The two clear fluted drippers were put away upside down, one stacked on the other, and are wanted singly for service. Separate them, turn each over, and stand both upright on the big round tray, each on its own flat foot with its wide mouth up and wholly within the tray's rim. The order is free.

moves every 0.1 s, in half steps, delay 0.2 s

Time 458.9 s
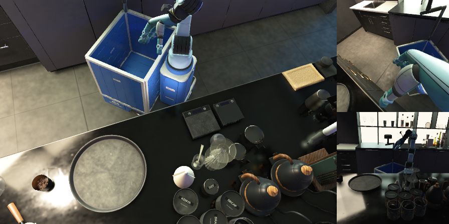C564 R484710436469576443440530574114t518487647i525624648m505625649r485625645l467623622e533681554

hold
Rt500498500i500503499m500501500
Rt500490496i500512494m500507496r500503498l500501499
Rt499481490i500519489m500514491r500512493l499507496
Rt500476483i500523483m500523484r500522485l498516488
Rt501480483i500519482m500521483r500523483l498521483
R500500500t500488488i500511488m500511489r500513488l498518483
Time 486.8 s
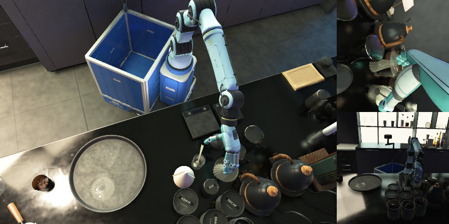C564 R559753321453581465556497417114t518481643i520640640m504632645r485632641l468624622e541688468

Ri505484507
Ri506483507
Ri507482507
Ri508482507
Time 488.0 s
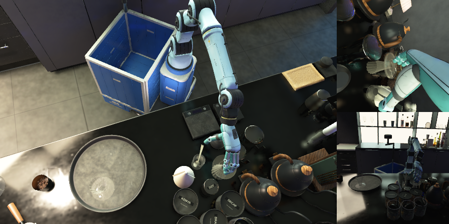C564 R559750321453581465556497417114t518481643i529623647m505632645r485632641l468624622e542688469

R531466489504520502500i498508499
R539476482502524501500i495514496
R541486479500524500500i494512496
R542494477499524502500
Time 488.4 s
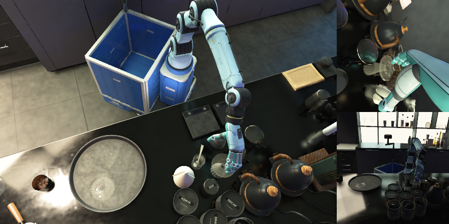C564 R563745320449581472548500413114t518480643i530621648m505632645r485632641l468624622e545690465

R537496477499522502500
R535500478500520500500
R529498479500516500500i500501500
R527498483500514500500
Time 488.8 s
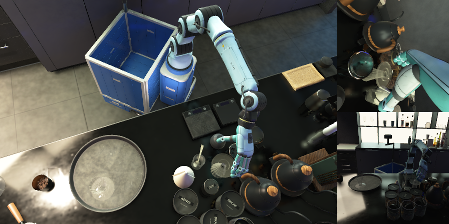C564 R570744316445581479535500406114t518481643i525631645m505632645r485632641l468624622e552695457

R524498485500512500500
R520500488500508500500
R516500491499504502500
hold
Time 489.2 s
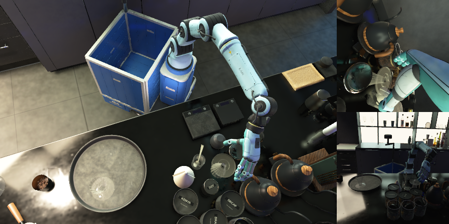C564 R574744314444581484527500404114t518481643i525632645m505632645r485632641l468624622e556699452

hold
Rl500503498
hold
hold
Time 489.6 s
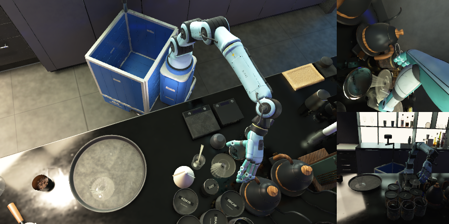C564 R576744313443581485526500403114t518481643i525632645m505632645r485632641l468624621e557700451

R481516501l499503498
R462536503
R450552501
R454556498
R462548495
R473536495
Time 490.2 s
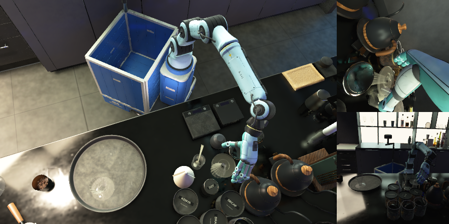C564 R570750313443581485526500403114t518481643i525632645m505632645r485632641l468624621e553698452

R486520497
hold
hold
hold
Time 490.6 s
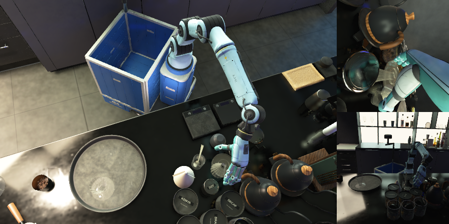C564 R565756312443581485526500403114t518481643i525632645m505632645r485632641l468624621e552699452

Rt500501501i500497502m500499501r500498501l499498502
Rt500505503i500493504m500495503r500495503l499495503
Rt500508504i500491504m500492504r500492504l499493504
Rt500510504i500490503m500490503r500490503l500493503
Rt500511502i500490501m500489501r500490501l500494503
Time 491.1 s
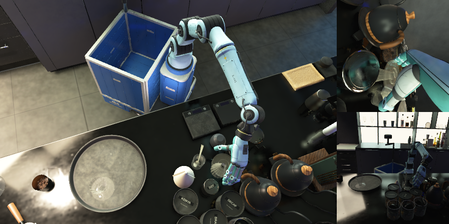C564 R565756312443581485526500403114t517483645i525627647m505628647r485629643l467621624e552699452

Rt500510501i500490500m500489500r500490500l500494503
Rt500507500i500491500m500490500r500490500l500499500
Rt500506500i500491500m500490500r500490500l500498501
Rt500499500i500501500m500490500r500489500l500497501
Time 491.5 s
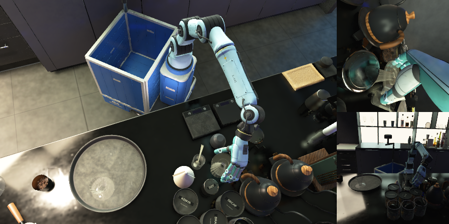C564 R565756312443581485526500403099t518496648i525613649m505614649r485615645l467612628e552699452

Rt500506501i500499500m500501500r500497500
Rt500514502i500496501m500502500
Rt500520502i499492501m500499500
R500494500t500516501m500496500
